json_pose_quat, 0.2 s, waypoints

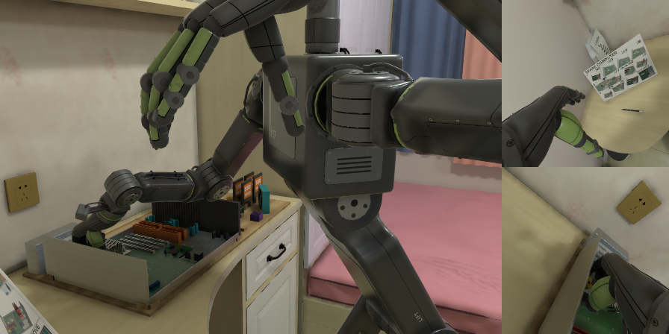R 498 -210 59, 1 1 -100, 76 -65 0, 17, tips 15 24 124, 16 70 126, 6 43 74, -10 40 66, -21 39 60. L 285 431 472, 0 -2 -100, -100 0 0, 96, tips 15 12 123, 21 -106 124, 4 -106 125, -13 -107 122, -28 -104 102. Base. Camera 356 795 531, -23 -94 -25, -97 24 -1
{"right": {"position": [0.498, -0.210, 0.059], "rotation": [0.001, -0.907, -0.420, -0.005], "gripper": 0.017, "thumb": [0.015, 0.024, 0.124], "index": [0.016, 0.070, 0.126], "middle": [0.006, 0.043, 0.074], "ring": [-0.010, 0.040, 0.066], "little": [-0.021, 0.039, 0.060]}, "left": {"position": [0.285, 0.431, 0.472], "rotation": [0.006, 0.708, -0.706, 0.007], "gripper": 0.096, "thumb": [0.015, 0.012, 0.123], "index": [0.021, -0.106, 0.124], "middle": [0.004, -0.106, 0.125], "ring": [-0.013, -0.107, 0.122], "little": [-0.028, -0.104, 0.102]}, "base": [0.000, 0.000, 0.000]}

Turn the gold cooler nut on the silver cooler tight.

{"right": {"position": [0.490, -0.238, 0.058], "rotation": [0.001, -0.908, -0.418, -0.002], "thumb": [0.015, 0.024, 0.125], "index": [0.015, 0.068, 0.125]}, "left": {"position": [0.284, 0.429, 0.473]}}
